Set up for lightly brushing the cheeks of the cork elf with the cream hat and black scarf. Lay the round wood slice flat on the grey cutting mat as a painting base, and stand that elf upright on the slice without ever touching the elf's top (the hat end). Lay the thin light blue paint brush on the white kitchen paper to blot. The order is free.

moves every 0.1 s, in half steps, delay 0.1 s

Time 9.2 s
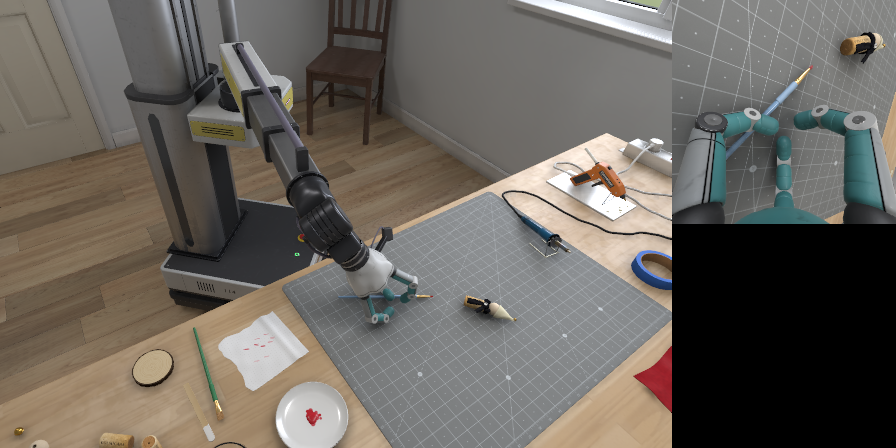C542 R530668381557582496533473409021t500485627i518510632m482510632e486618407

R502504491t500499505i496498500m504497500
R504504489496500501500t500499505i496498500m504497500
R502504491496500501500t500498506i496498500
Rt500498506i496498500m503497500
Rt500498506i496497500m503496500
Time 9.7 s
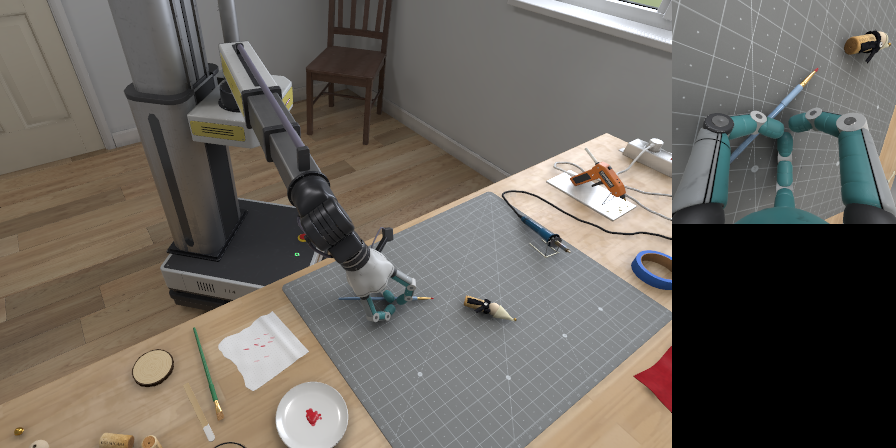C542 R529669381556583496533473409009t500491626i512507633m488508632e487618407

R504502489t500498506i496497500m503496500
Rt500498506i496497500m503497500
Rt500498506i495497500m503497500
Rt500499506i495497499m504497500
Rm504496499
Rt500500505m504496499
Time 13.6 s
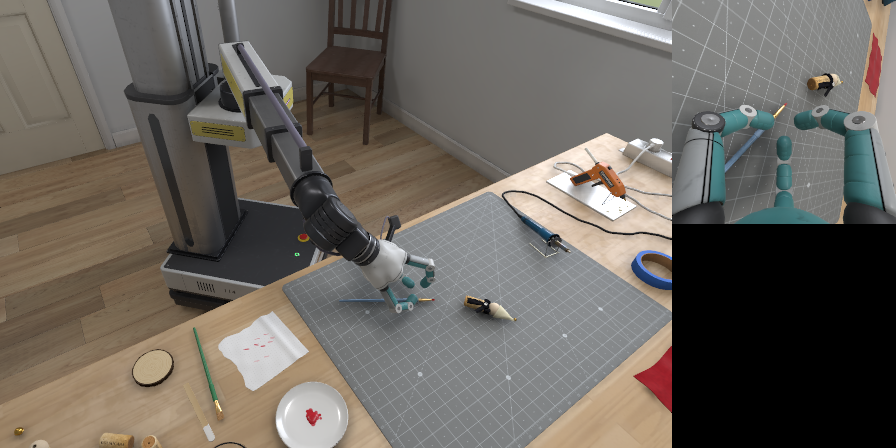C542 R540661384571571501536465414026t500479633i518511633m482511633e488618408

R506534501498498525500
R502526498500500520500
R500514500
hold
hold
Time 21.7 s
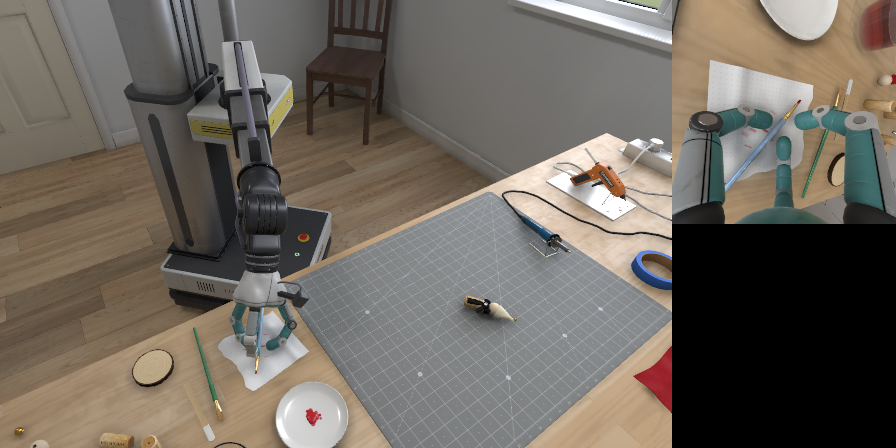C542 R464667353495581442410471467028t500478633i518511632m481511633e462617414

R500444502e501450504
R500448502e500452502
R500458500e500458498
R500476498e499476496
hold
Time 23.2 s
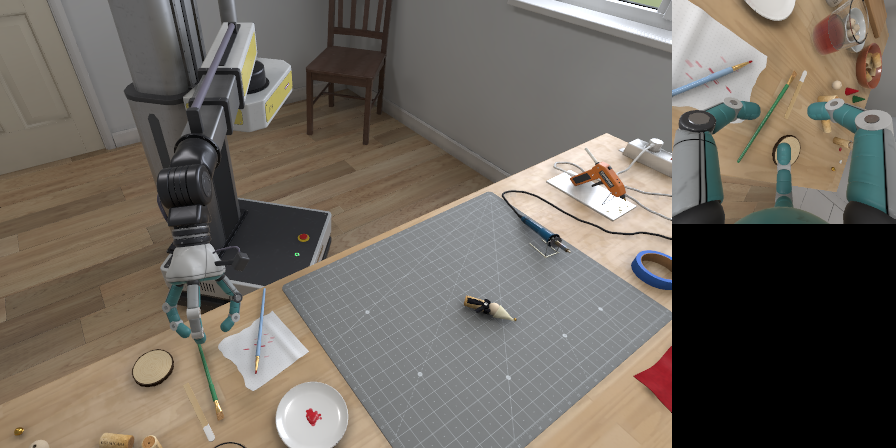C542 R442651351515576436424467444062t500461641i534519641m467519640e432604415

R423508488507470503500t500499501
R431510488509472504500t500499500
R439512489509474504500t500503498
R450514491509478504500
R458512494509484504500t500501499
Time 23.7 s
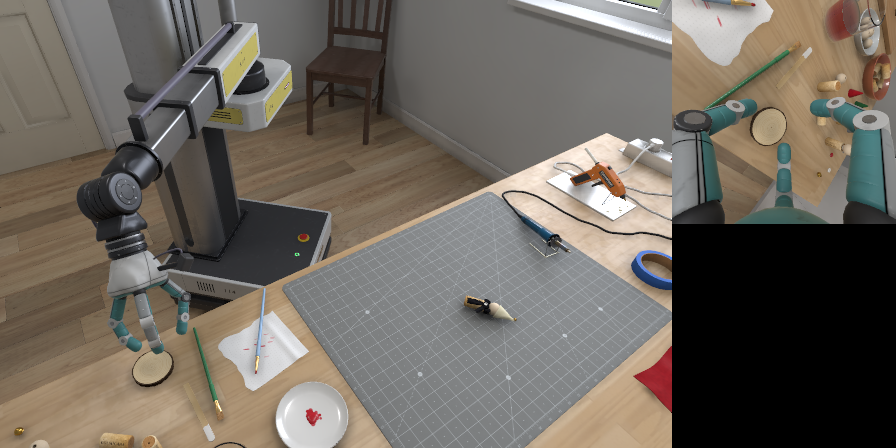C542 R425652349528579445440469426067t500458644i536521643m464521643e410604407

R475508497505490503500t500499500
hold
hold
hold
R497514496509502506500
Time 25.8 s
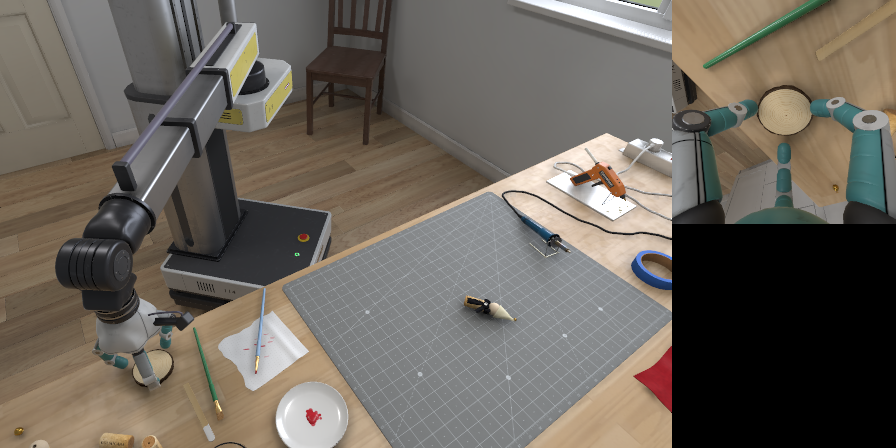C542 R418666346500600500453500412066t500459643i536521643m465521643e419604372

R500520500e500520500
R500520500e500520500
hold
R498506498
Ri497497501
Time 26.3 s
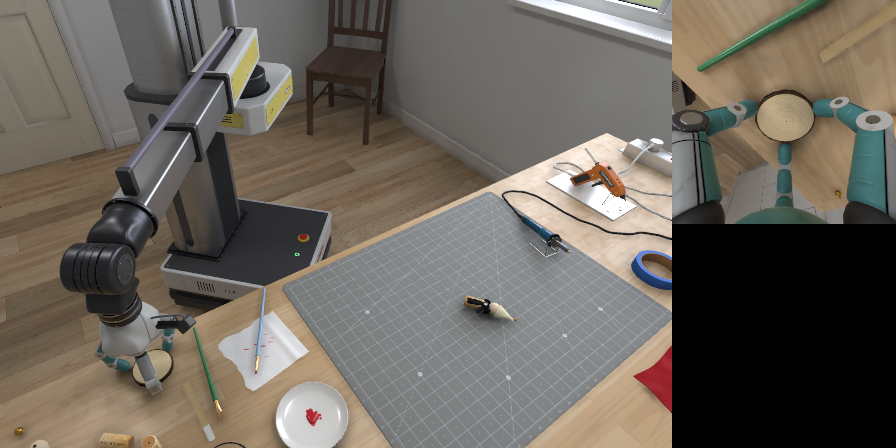C542 R418668347500600499453499412068t500459642i537523642m465522642e419608372

Rt500501502i497497502
Ri497496502m500499503
Rt500502500i496496500m502497499
Ri497497500m505496494
hold
Rt500502500m505497494
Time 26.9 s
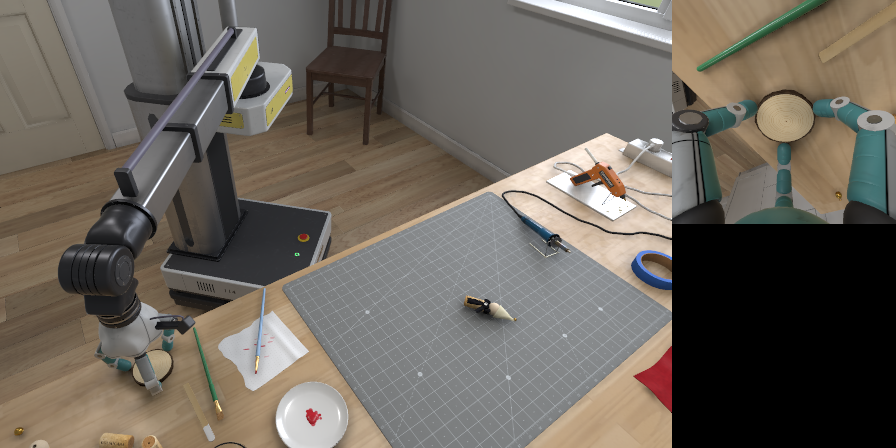C542 R418669347501600500453500412066t500459642i537523641m468519639e419607371

Rm504498495
Rm504498496
Rm504498498
Rt500504500i495496500m501499500
Rt500507499i491493499m504498499
hold
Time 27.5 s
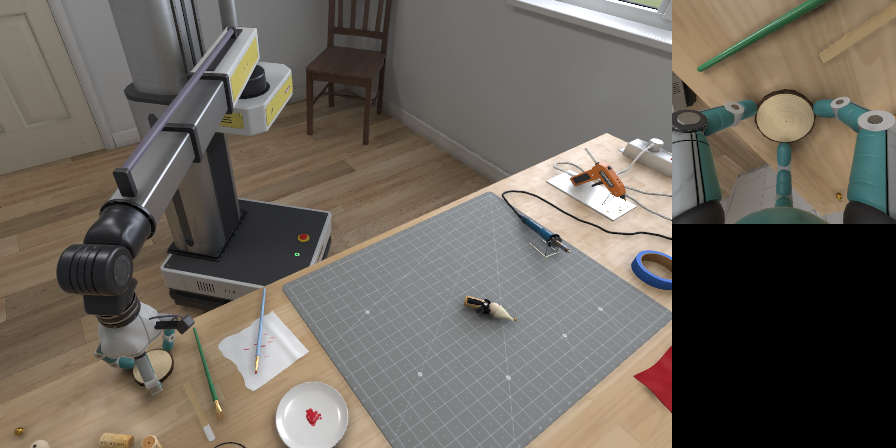C542 R418669347501600500453501412063t500458641i537523641m472516634e419607372

Rt500508498i490493498m505497498
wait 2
R497498496
R498486498e504484501
R498470498e504468501
R500458502e504460501
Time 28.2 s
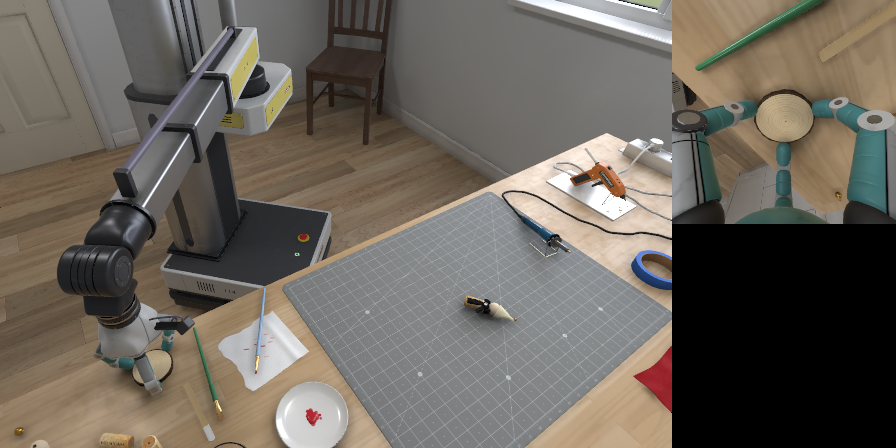C542 R417668346500600500453500412061t500459641i536522641m472516634e419607372

R500464500e502464500
R500480500e502480500
hold
hold
R526500507
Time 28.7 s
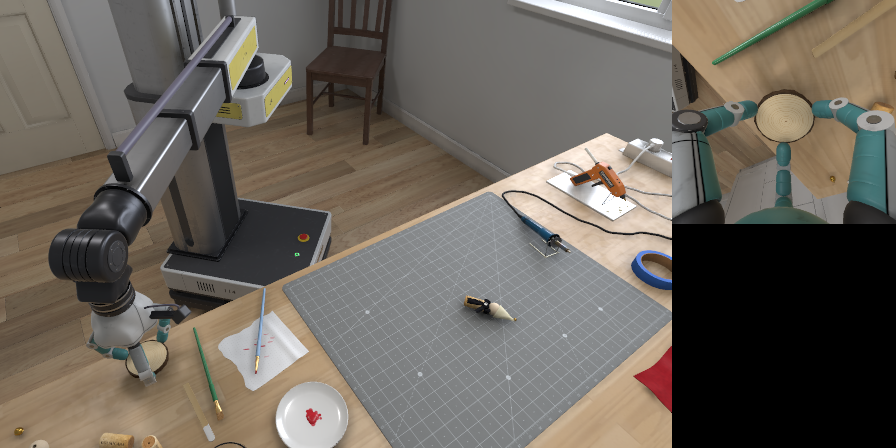C542 R417661346500600500453500412061t500459641i536522641m472516634e419600372

R556500514500502500500
R588500522
R607500527500504500500
R618500531
R622500532500504500500
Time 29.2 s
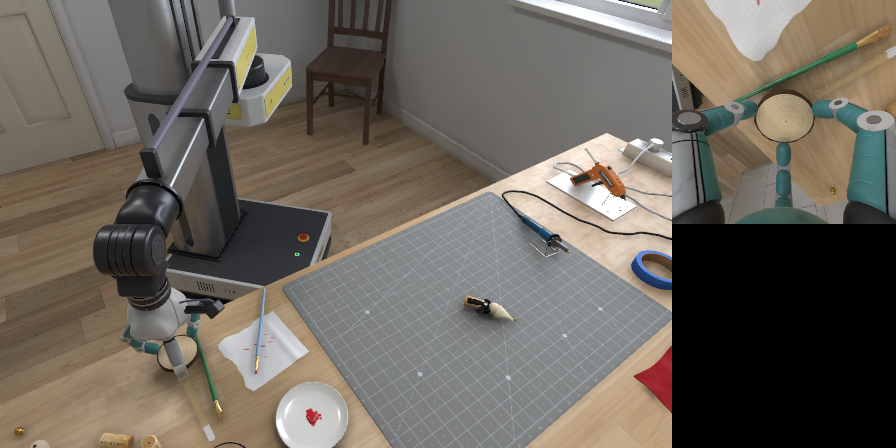C542 R430662349500600500452500412061t500459641i536522641m472516634e433600376

R624500532502504498500
R624500532502504498500
R624500532500504500500
R624500532500504500500
R624500532
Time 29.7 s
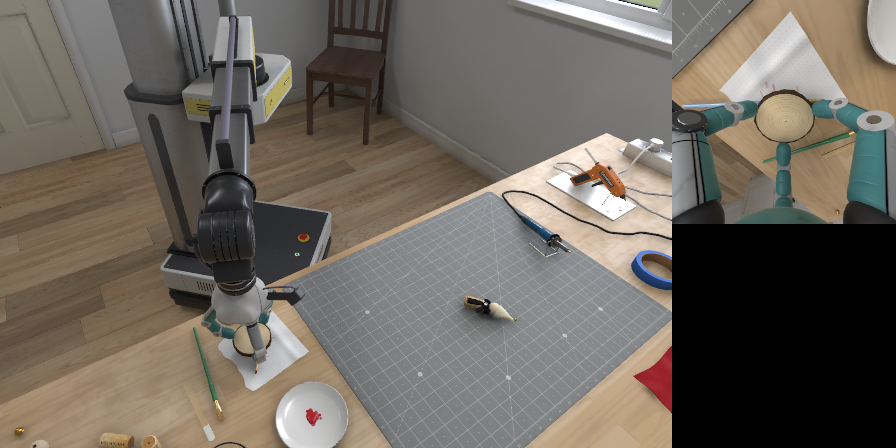C542 R460662357500600500449500414061t500459641i536522641m472516634e460600383

R622500532500504498500
R622500532
R622500532500504500500
R613500530502504500500
R603500528
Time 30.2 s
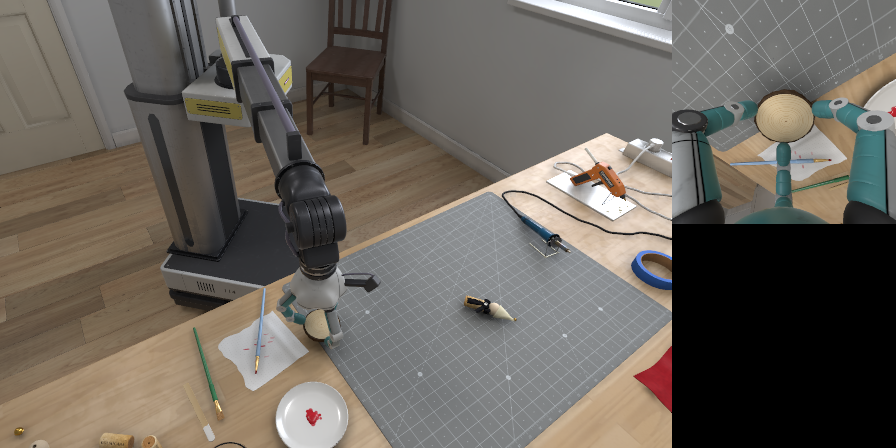C542 R492662365500600500447500415061t500459641i536522641m472516634e487600390

R588500522500502498500
R577500518500502498500
R560500515
R547500512500502500500
R526500507
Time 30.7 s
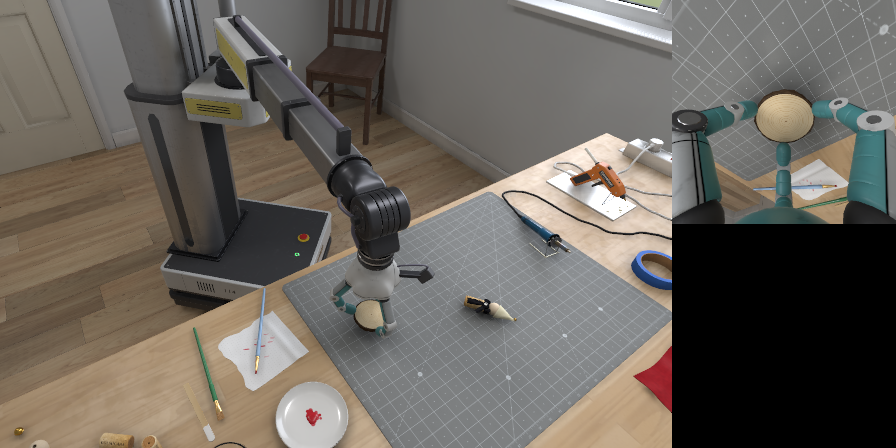C542 R516662371500600500444500417061t500459641i536522641m472516634e506600394

hold
hold
hold
R500500500
R500504500
R500516500e500516500
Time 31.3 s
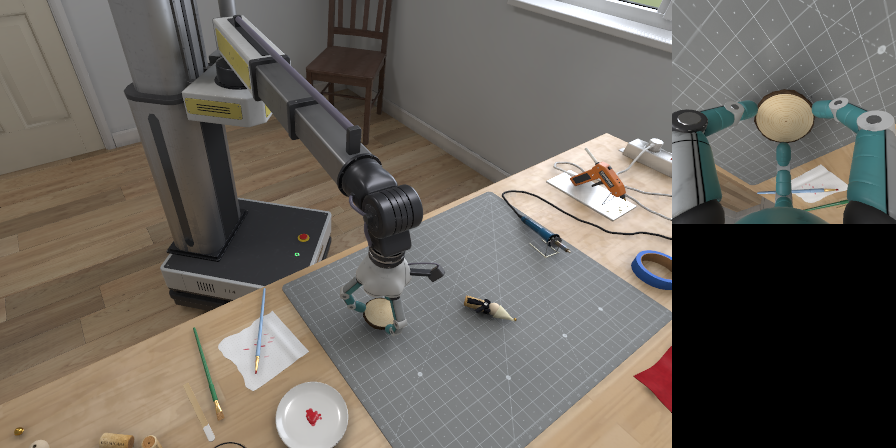C542 R520662372500600500444500417061t500459641i536522641m472516634e509600395

R500530500e500530500
R500534500e500534500
R500524500e500524500
hold
hold
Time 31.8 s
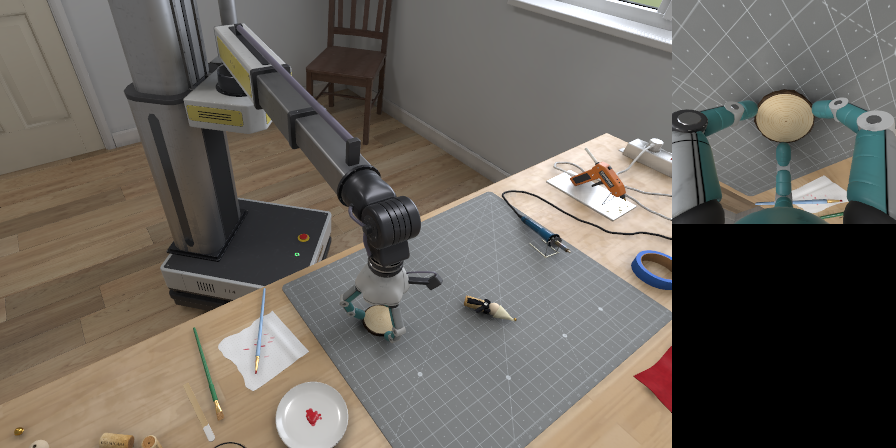C542 R520667372500600500444500417061t500459641i536522641m472516634e509606395

hold
Rt500503499i496497499m503499499
Rt500499500i499500500m501500500
Rt500499501i500500501m499500501
Ri501500502m499501502
Rt500501501i501500502m498501502
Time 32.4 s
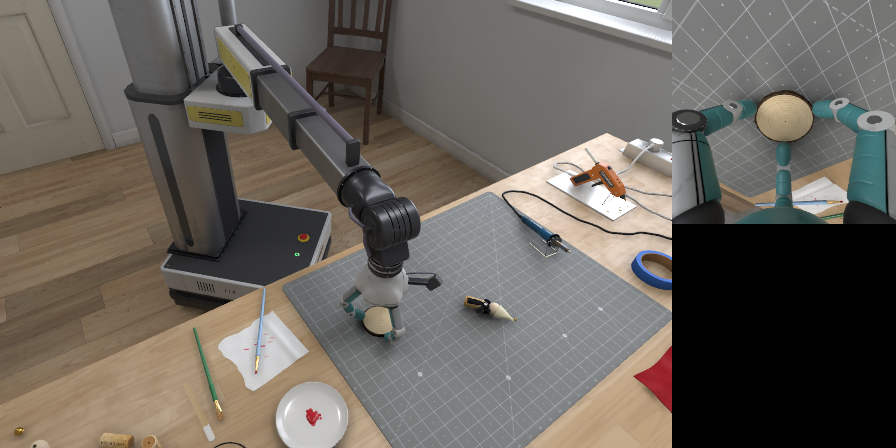C542 R520667372500600500444500417062t500458641i536523641m472516634e509606395

Rt500499502i502501502m498501502
Rt500495506i505503505m496502506
Rt500494506i506503505m497502505
Rt500495505
Rt500493503i508504503
Rt500492503
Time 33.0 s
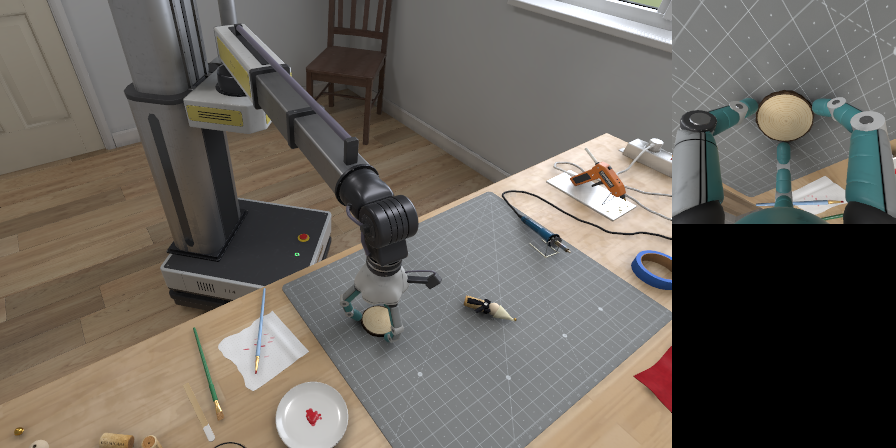C542 R520667372501600500444501417066t500458646i537523646m467519641e508606394

Rt500490502i509505503
Rt500489502i510506503
Rt500488502i511506503
Rt500488502i512507503
Rt500487501i513508502
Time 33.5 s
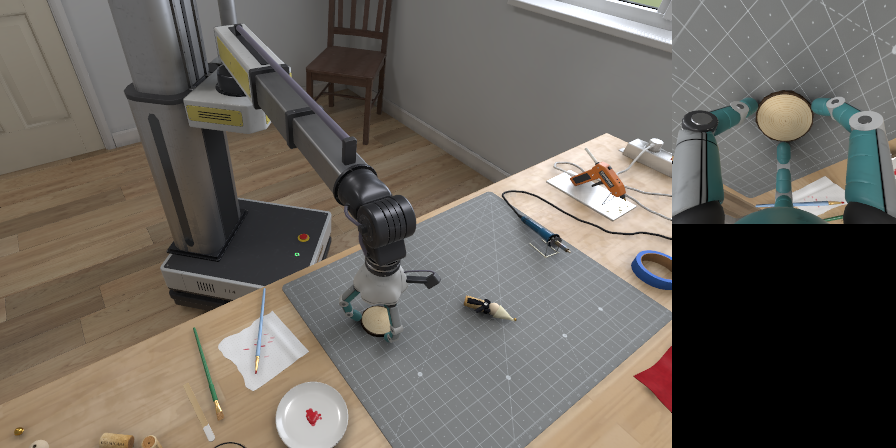C542 R519667372502600500443501418066t500458647i537522646m467519641e508606394

R502498500t500486501e511494502
R502488500t500485501i514509502e511482502
R504482499i514510502e510478500
R502484500t500505499i501500499m496503505e508484497
R500492500t500510499i497497499
Rt500511499i496496498
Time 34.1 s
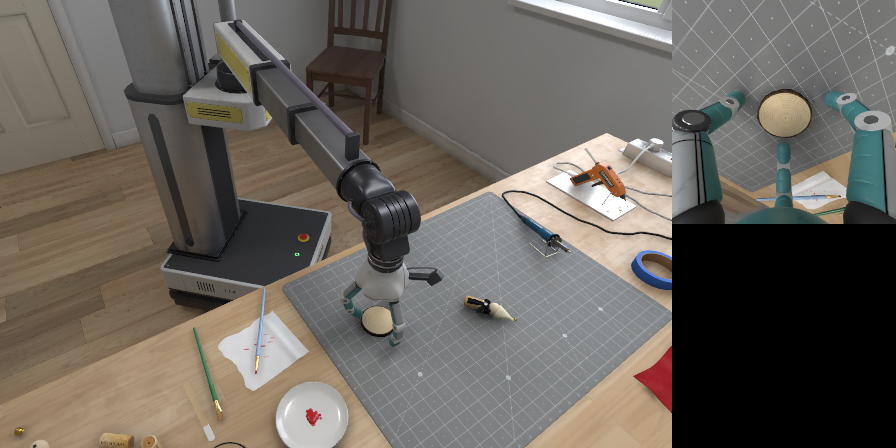C542 R520664372501600500444500417086t500445648i549530648m466519642e509603395

Rt500503499i496496499
Rt500504499i493496499
Rt500502500i499500500m501499500
Rt500506500i496498500m506497499
R500498502495500497500t500501499i498499500m500500499
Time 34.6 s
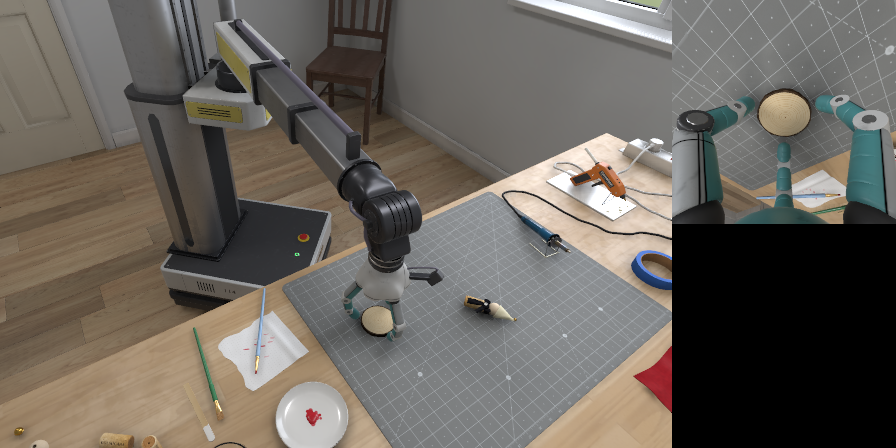C542 R520664372500600500444500417075t500455647i542524647m463522646e509603395

R503496504482498491500t500500499i496497500m499501500
R512492508466494482500t500500499i498499500m499500500
R525482512455488476500t500499500i498498499m498501501
R539470515450484471500t500500499i498499499
R554458518449478469500m499501500
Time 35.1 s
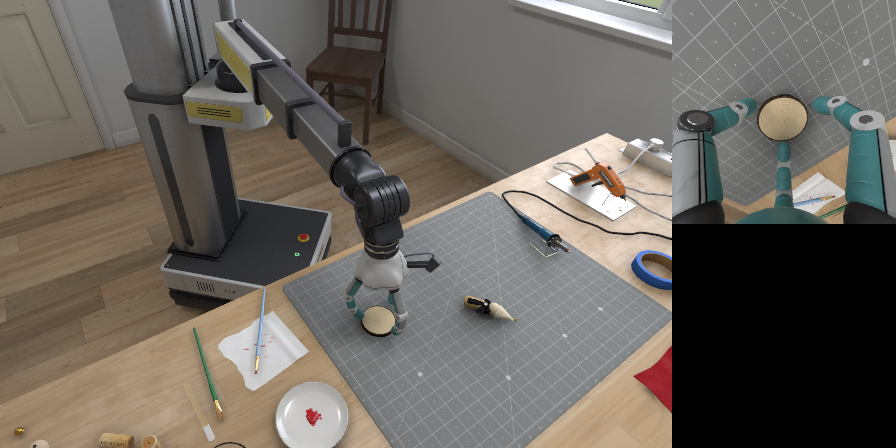C542 R522663372511598481447489416070t500457646i539522647m464521645e505603407

R567448520451472466500
R577440520455468466500
R579436518459466465500t500500501
R583434517465466466500
R583436517469466467500
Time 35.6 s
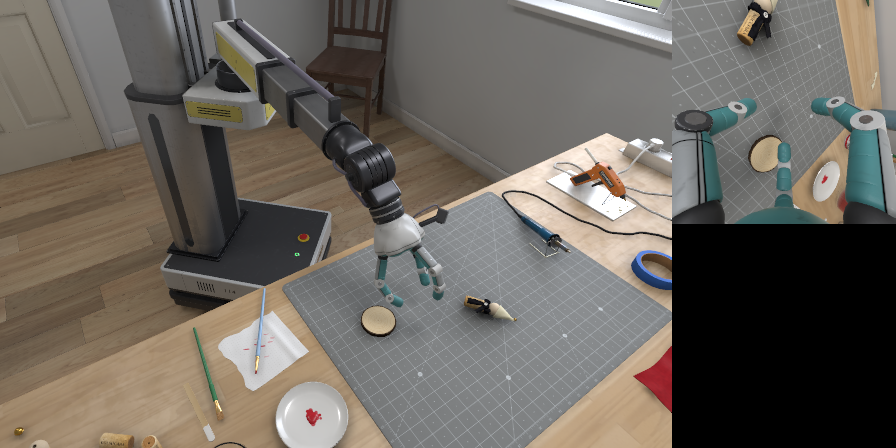C542 R538651375540579453459470414070t500457645i537522646m463522645e501602428

R580438516474466468500
R574440513478466471500
R565446510483470473500
R557454510485474476500
R547462510488478482500
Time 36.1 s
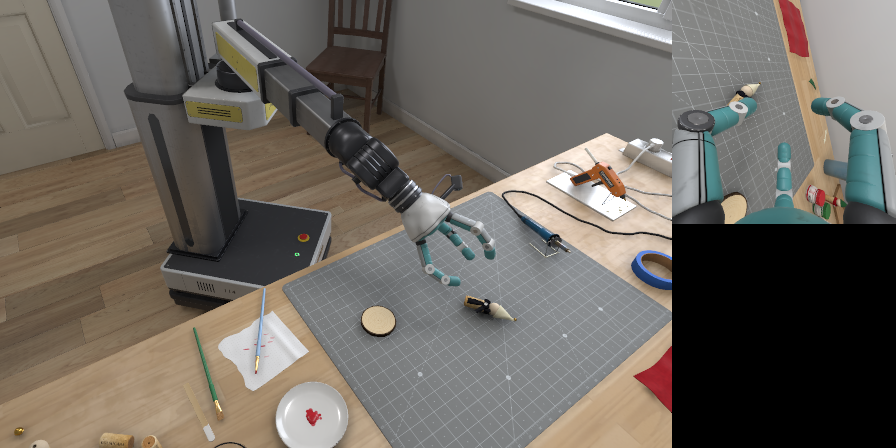C542 R560634379573551455476457413070t500457646i537522646m463522645e503602429

R534470506494484487500
R519482503497492492500
hold
hold
hold
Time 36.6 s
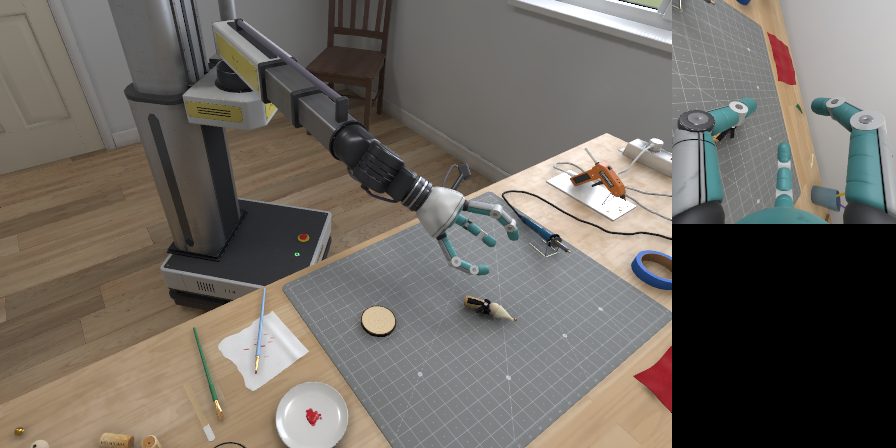C542 R568628381583541461482454413070t500457646i537522646m463522645e505603427

hold
R500506500e500506498
R500518500e500518498
R500536500e500534498
R500550500e500544498
R500560500e502550498
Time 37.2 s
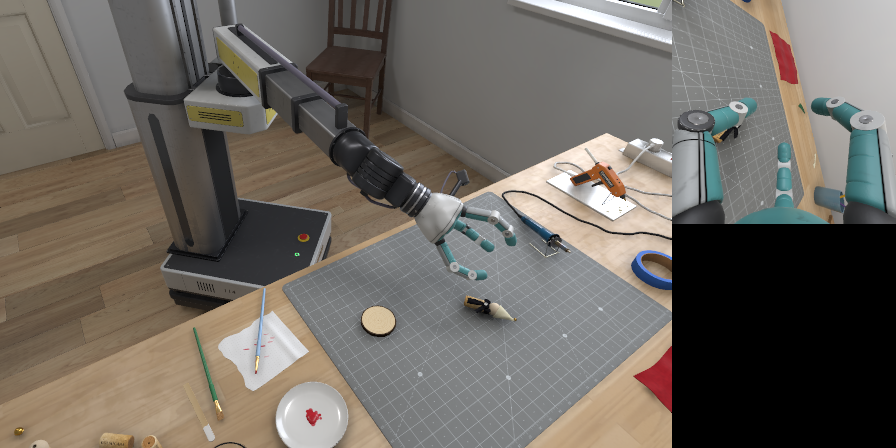C542 R568632381583541461482454413070t500457646i537522646m463522645e505606427

R500562500e504548497
R500558500e502548498
R500554500e500548498
R500552500e500548498
R500552500e500548498
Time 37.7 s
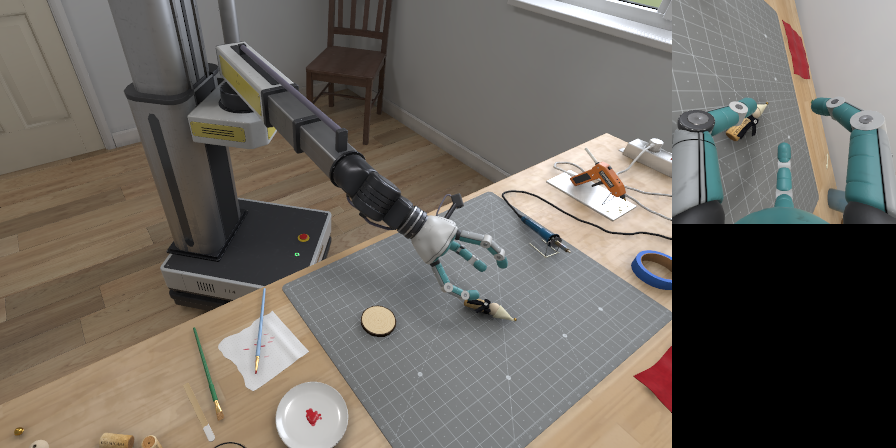C542 R568646381582542462483454413070t500457646i537522646m463522645e505619427

R500550500e498548500
R500540500e496546501
R500524500e496530501
hold
hold
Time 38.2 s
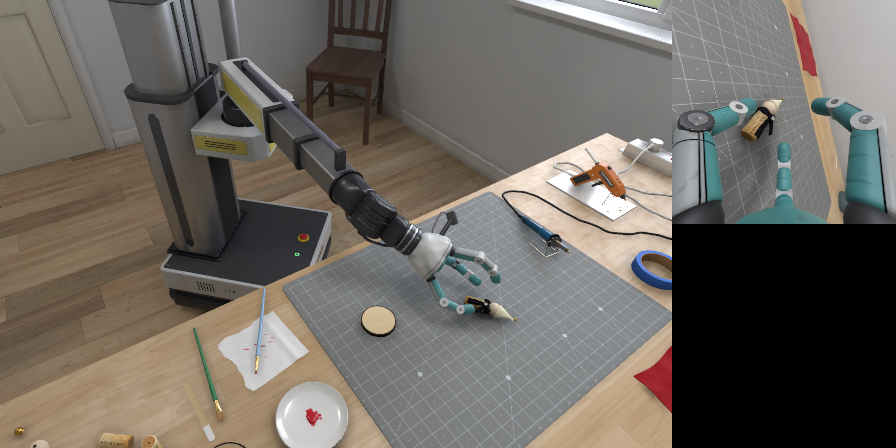C542 R568655381583541461482454413070t500457646i537522646m463522645e505630427

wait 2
Rt500500501i499499501m501499501
Rt500502501
hold
Rt500503500m501499501
Rt500504500m502499501
hold
Rt500503500m503499500
Rt500503500m503498500
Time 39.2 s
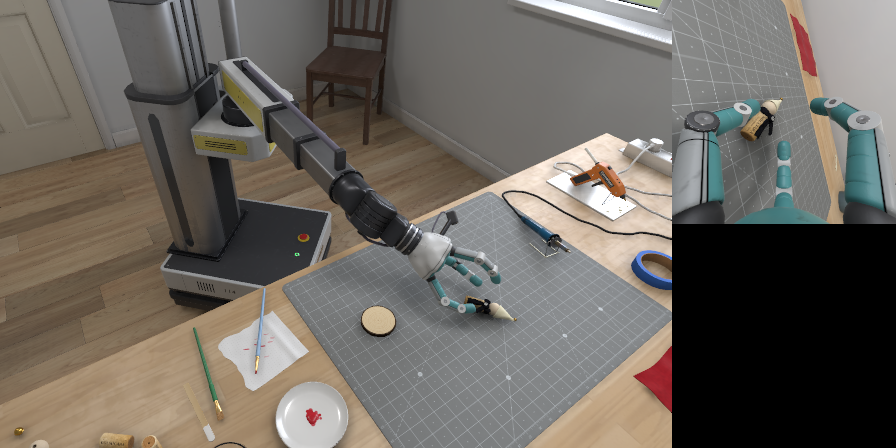C542 R568655381583541461482454413064t500462647i536521647m465520647e505630427

Rt500503500m503498500
Rt500503500m503498500
Rt500503500m503498500
Rt500504500m503498500
Rm503498500
Rt500503500m503498500
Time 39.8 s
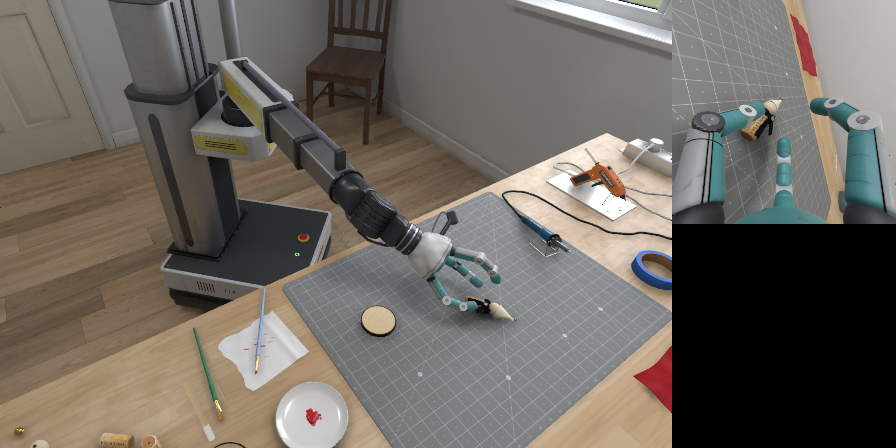C542 R568655381583541461482454413056t500468647i536521647m471517647e505630427

R502510500503498506500m503498500
R506528501506494513500
R508540501510492521500
R506540499510494521500
R502528500507498515500
R502514500
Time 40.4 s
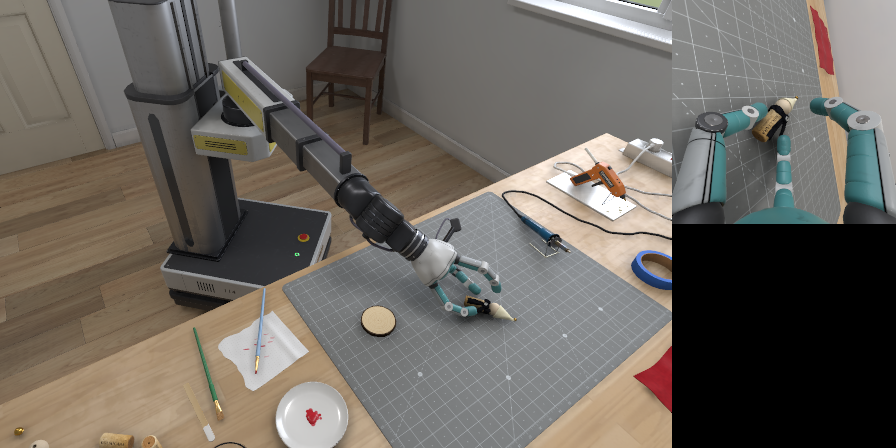C542 R569661381579551467490457410052t500470647i536521647m473515647e508630423

hold
hold
hold
Rt500504501m503498501
Rm503499501
